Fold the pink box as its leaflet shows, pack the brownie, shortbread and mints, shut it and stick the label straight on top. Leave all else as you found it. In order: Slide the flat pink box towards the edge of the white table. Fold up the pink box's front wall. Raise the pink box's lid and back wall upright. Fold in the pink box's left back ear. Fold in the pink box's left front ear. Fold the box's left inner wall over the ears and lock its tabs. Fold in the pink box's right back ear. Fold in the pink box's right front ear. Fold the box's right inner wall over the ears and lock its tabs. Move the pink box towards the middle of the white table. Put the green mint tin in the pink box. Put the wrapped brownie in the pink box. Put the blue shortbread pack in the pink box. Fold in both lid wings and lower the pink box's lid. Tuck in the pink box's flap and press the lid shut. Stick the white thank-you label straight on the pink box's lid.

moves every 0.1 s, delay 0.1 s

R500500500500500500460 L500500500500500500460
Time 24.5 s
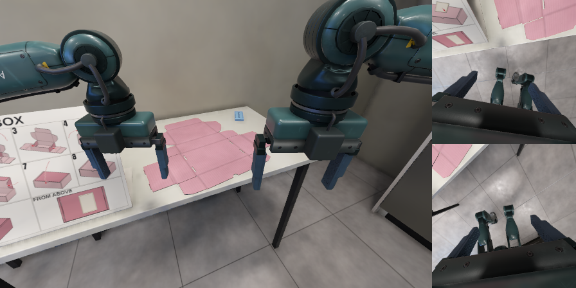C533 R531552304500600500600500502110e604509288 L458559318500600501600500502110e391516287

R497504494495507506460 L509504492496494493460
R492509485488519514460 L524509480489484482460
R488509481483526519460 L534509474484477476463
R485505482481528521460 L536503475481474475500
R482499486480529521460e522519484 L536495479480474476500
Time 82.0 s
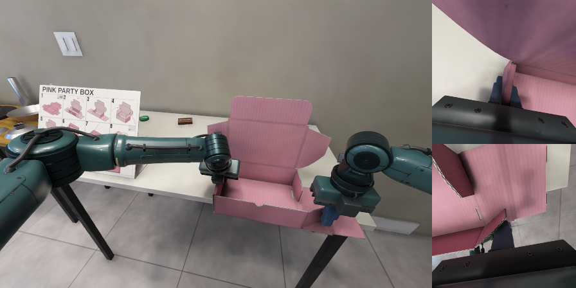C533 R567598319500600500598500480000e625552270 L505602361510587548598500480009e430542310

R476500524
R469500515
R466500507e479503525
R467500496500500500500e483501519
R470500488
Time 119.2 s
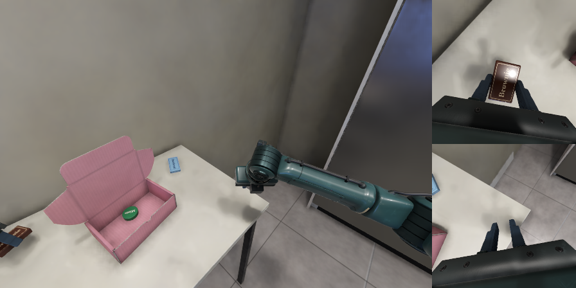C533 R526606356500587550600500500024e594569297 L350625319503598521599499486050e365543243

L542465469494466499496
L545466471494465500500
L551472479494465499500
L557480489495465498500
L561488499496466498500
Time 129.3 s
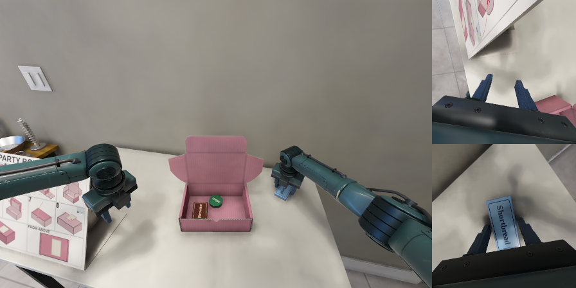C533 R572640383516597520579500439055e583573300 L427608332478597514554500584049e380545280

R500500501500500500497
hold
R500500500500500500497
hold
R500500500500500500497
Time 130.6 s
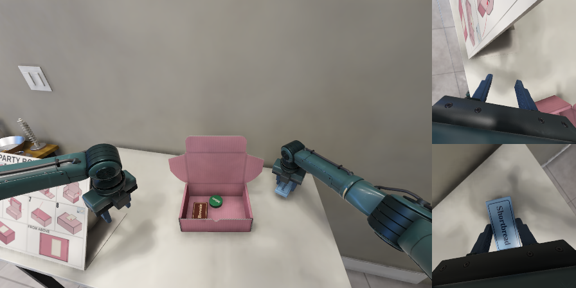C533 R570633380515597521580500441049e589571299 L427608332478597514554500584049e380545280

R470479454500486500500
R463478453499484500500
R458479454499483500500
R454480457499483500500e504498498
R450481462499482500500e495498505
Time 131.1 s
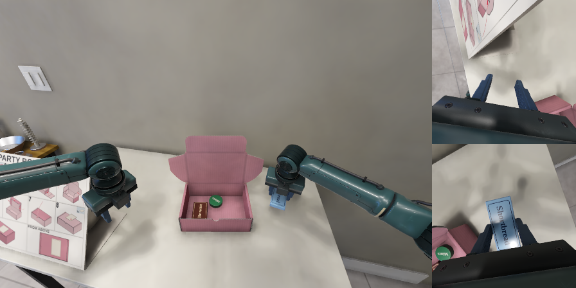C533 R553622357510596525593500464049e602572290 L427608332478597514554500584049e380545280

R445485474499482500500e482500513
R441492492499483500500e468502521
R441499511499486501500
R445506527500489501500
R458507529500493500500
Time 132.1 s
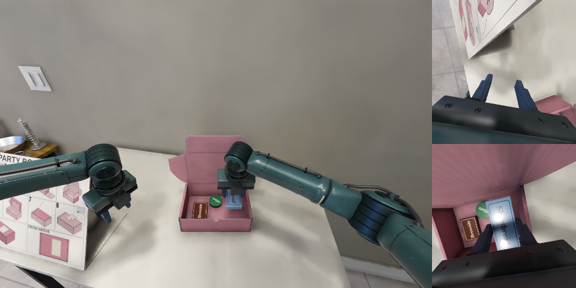C533 R513618355500597526600500501049e578572303 L427608332478597514554500584049e380545280

R501518501
R502537501
R501546499
R500542499e496514493
R500531500e497509496
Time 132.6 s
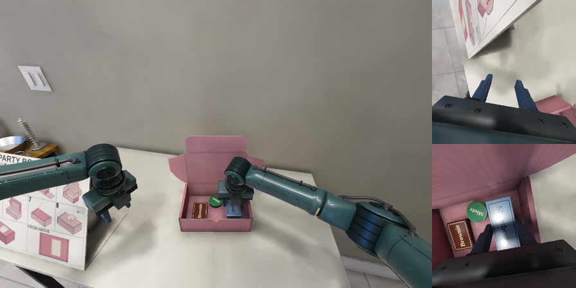C533 R514633355500597525600500500049e577577300 L427608332478597514554500584049e380545280

R501519500500500500508
R500509500
hold
R500500500
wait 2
R500480500 L506495510500514500500
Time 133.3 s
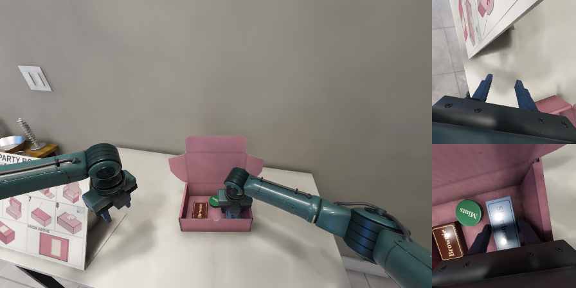C533 R514640355500597525600500500057e576580299 L427608332478597514554500584049e380545280

R500459500 L512491520500529499500
R500450501 L516488524500535499500
R500451501500499500493 L516489523500535499500
R503446504500493500500e508473510 L516489523500534499500e506493507
R508440507500486500500 L516488523500535499500e506492508
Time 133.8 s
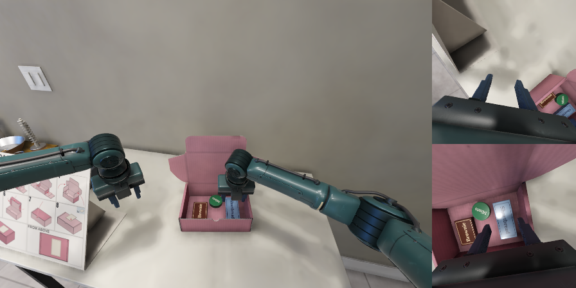C533 R514621356500597526600500501054e578573302 L433604341487597521586500552049e382544282

R512439511499479500500 L516488522500535499500
R513444512499474501500 L516489522500535499500
R516455514499471501500 L516489522500535499500
R518468515499468500500 L516488521500535499500
R518478516499467500500 L516488521500535499500
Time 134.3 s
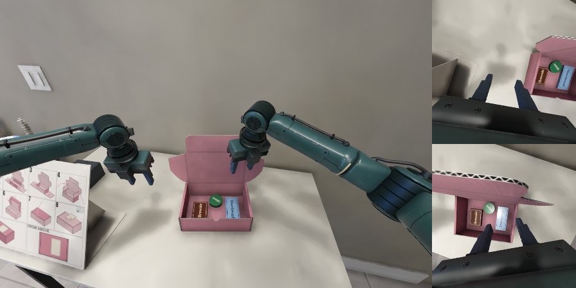C533 R520591361489597523592501540050e585558305 L442597353504597524600498490049e386541287

R518483515500466501500 L515488521500535499500e515496515
R518488515500466501500 L515489521500535499500e518496516
R518491515500467500500 L515488521500535499500e521497518
R518496514499467500500 L515489520500535499500
R519499514499466500500 L515489520500535499500
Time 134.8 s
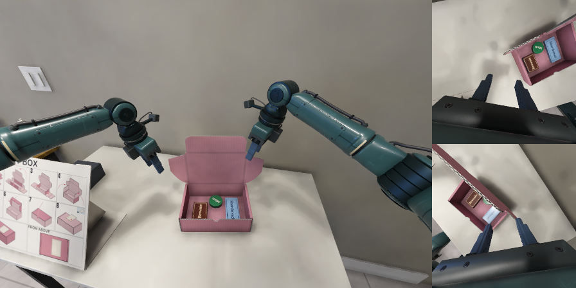C533 R529583369477597511552503585050e586551306 L450591364519597516574497433049e395540295

R520503514500466501500 L515488520500535499500
R518505513500469501500 L514489520500535499500
R512504508500480500500 L514488520501535499500
R504501503 L512490518501532499500
L508493511501520500500
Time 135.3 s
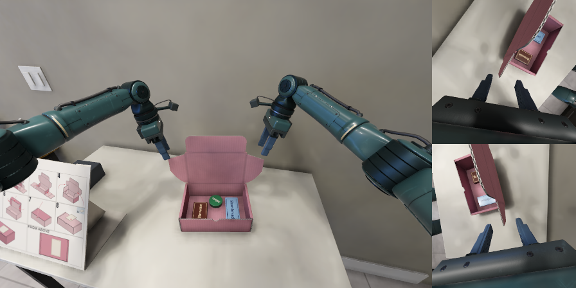C533 R538584376474596495501505600050e579547309 L458585374526597500519495402049e414539306

L502498504500508500500
hold
L499500501
hold
hold
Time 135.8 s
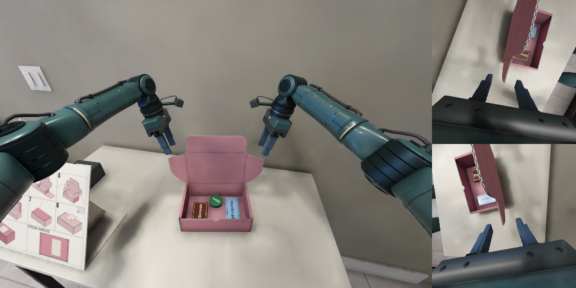C533 R538584376474597496500505600050e579547309 L460584377526596495500495400049e423538309

hold
L499500500
L499500500
L499500500
hold
hold
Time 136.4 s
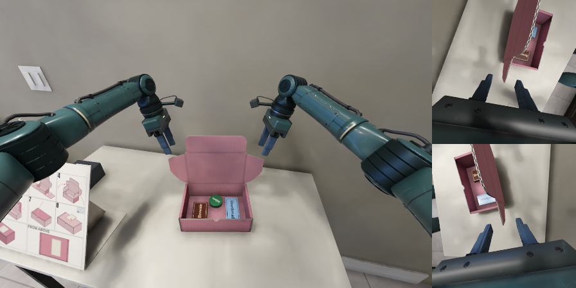C533 R538584376474597496500505600050e579547309 L459583378526596496500495400049e423538309

hold
R498510499500500500497 L502509499
R496520499 L505520498500500500487
R494529499 L508529498e499510500
R492531499500499500460 L509531499500500500460e502512500
R493525498500499500460 L507524499500500500460
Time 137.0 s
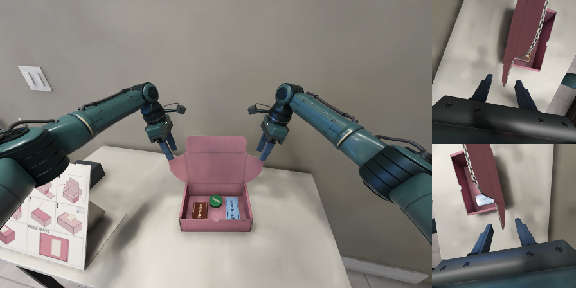C533 R536593375474596495500505600043e579552308 L462592377526596496500495400049e423542309

R496514499500500500461 L504515499500500500460
R498505500 L501506500
L500502500501500500461
hold
hold
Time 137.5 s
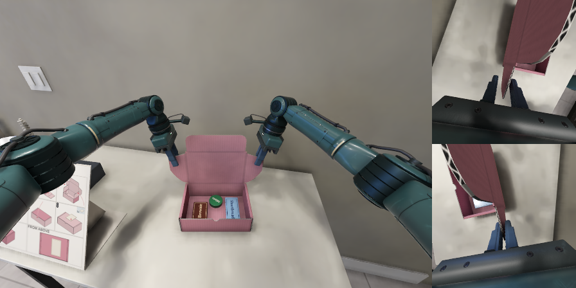C533 R535598375474596495500505600003e578554308 L463598377526596496500496400021e423545309

hold
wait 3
L501499500
hold
hold
R499500496501511499500 L502500496500489500500
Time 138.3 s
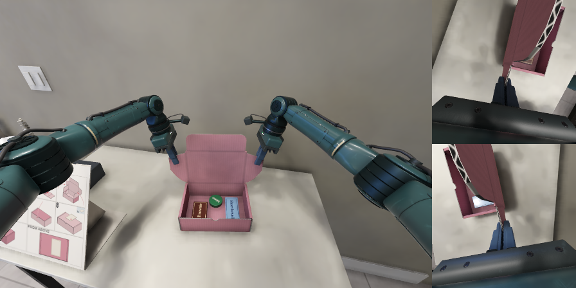C533 R535598375474596495500505600002e578554308 L463598377526597496500496400002e422545308

R498500492501522499500 L503500493500478501500
R497501491500527499500e520506491 L504500491500473501500
R495501492500527499500 L504501491499472501500
R495501492500527499500 L505501491499472501500
R494502492501527499500 L506502491500473501500e487495495
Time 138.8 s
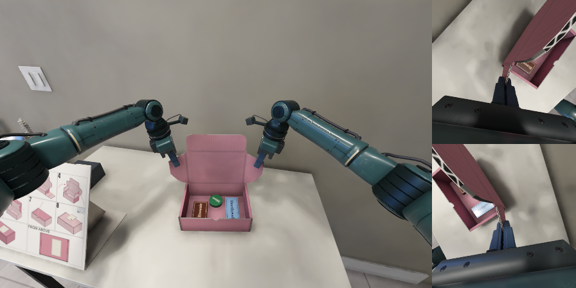C533 R534598372476597507540503592002e586557305 L464598373524597507540497409002e413545306

R494502492501528500500 L506502492500473501500
R493502493501528500500 L507502492500473501500
R493502494501527500500 L508502493500472501500
R493502494502527500500e501502498 L508502492501473501500
R492503493503527500500e502502497 L508503491502473500500
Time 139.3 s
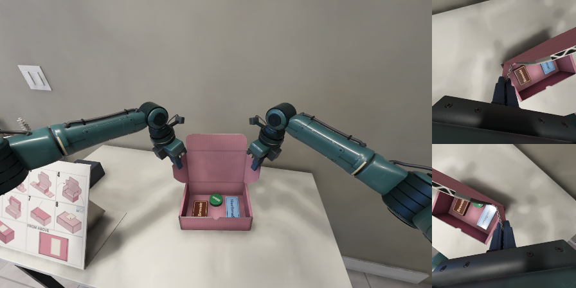C533 R531597367484597519579501562002e590560302 L467597370516597520580499440002e408542303

R492503492505527501500 L508504491503474499500
R492504491507526502500 L508505491505474499500
R492505491508526502500 L507506490507474498500
R493507490511524503500 L506507488510476498500
R494508488514522504500 L505510487512478497500
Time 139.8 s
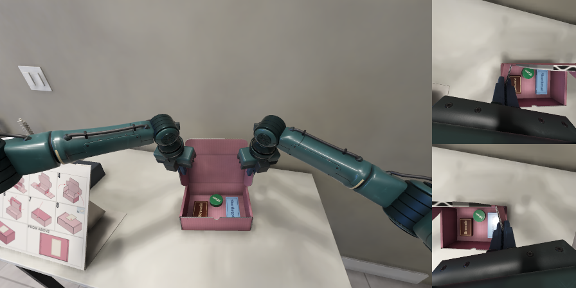C533 R527600363495593536598498518002e591563301 L471599365505593537599501483002e407541303

R496511486517519504500 L504512486516481496500
R497513485520516504500 L503515485519484496500
R499516484523510503500 L501518484522490497500
R500518484525505502500 L499520484524495499500e498522496
R501520486526502500500 L498522485525498500500e501526496
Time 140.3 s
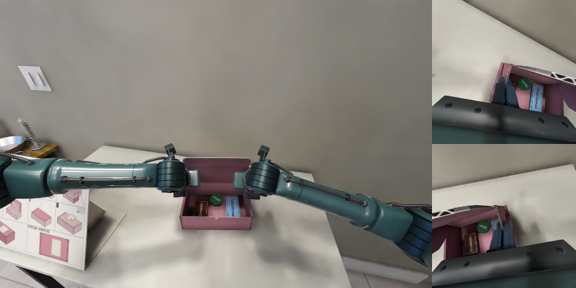C533 R525606355502573568600505492002e594574294 L474605357498572569600495508002e404548301

R501521487526500500500 L497523487525498500500e504532495
R502521489526499499500 L497524489526499501500e507535495
R502520491524499499500 L497523491524500502500
R501513494516499500500 L498516494515500501500
R500505497506500500500 L498508498506499501500
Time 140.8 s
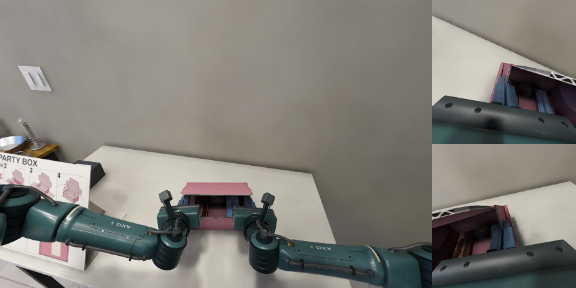C533 R525617349502535594600507495002e598586283 L474616350499535594600492504002e406563298

hold
hold
hold
R503499504500496495516e506491503
R505498506500492490500e510486504
R504497501500494492500e509490502
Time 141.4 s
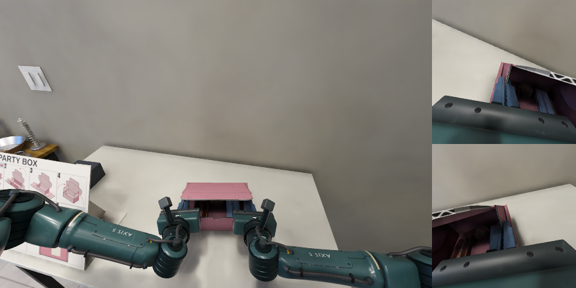C533 R526617349501533594600504497006e598586282 L474616350498532595600492504002e407566298

R502497493500497496500
R500493479
R501489468500499499500
R503489471500497496500
R506490483500494493540
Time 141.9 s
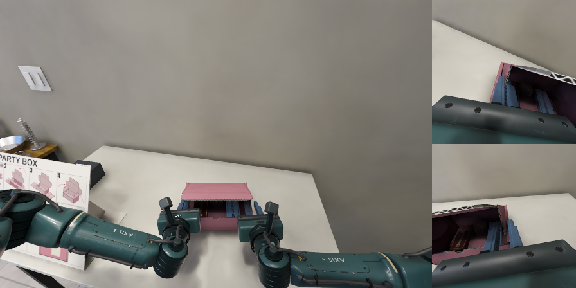C533 R527614342498533594600496504018e602584280 L474616350498532595600493505002e407566298

R516494499499486497540e534467490
R527497509498478503540e551449476
R532499514497474506540e551443467
R529499514495473508540e539447468
R523500518492473509540e524459477
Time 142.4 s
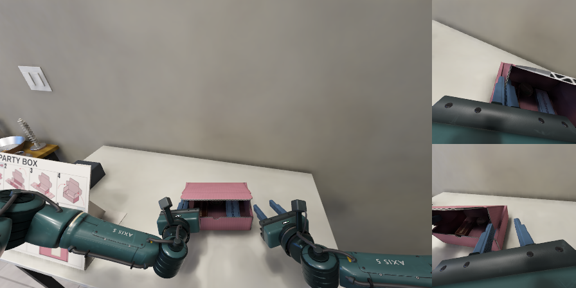C533 R537611341471534589594495533047e621566271 L473616350498532595600493505002e407566298

R510504524486473510540e508478495
R498506529481474510540
R491504531479474510535
R490503530479475510500
R491501527481478509500
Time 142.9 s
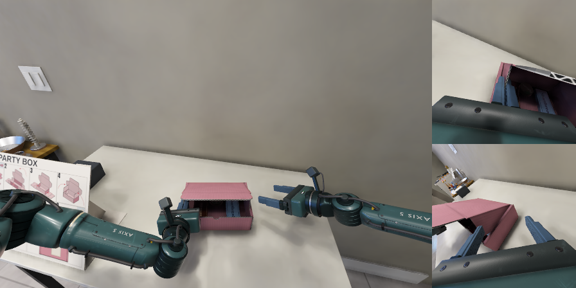C533 R541612355428543555567524570092e624556271 L474616350498532595600493505002e407566298

R493501525483481508500
R493501521485483507500
R492501516488486506500
R491501513490488505500
R489501512491489505500
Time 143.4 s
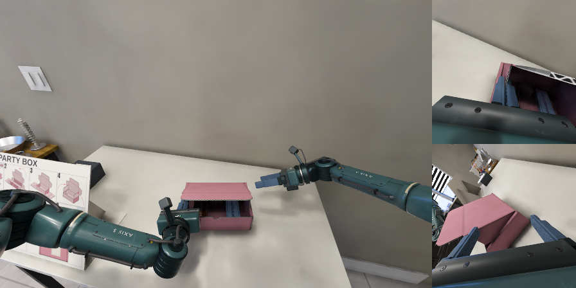C533 R536612367410541513536554576109e605562292 L474616350498532595600493505002e407566298

R472502508494493503500
R453505503
R454509496
R468513492
R485511493
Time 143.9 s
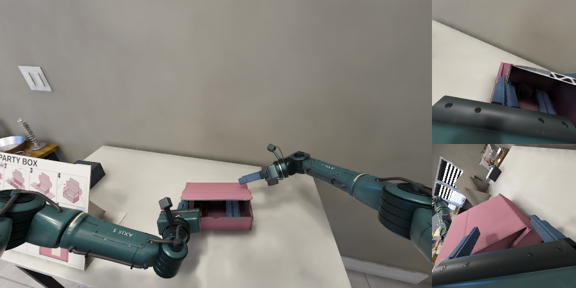C533 R519614369407537499525562575109e588566301 L474616350498532595600493505002e407566298

R495505497500500500500 L499501501499500500516
L498500503499503504500
L497498506500506509500
L496497502500506509500
L498497495500503506500
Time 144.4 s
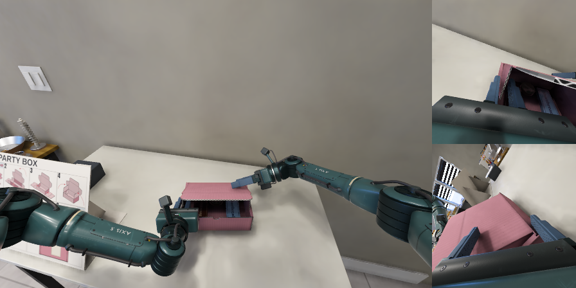C533 R515616368407537500525562575109e588567301 L473616351500532595600499500018e406564298

L499493482e497496500
L500489469e495499498
L498488470500502503500e492497497
L495490480499505507500e490490498
L487490493493512504500e470472488
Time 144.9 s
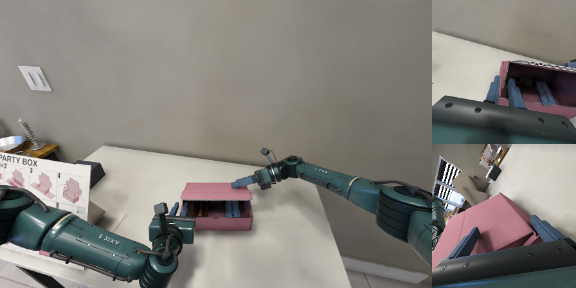C533 R515616368407537500525562575109e588567301 L472612341502533595600506496018e404563297

R501502499 L479490501485519498540e446454470
L478488500479516496540e449448466
Re500501500 L483487495474509498539e470449475
L491487492472501502500e490450491
L494487490472496505500
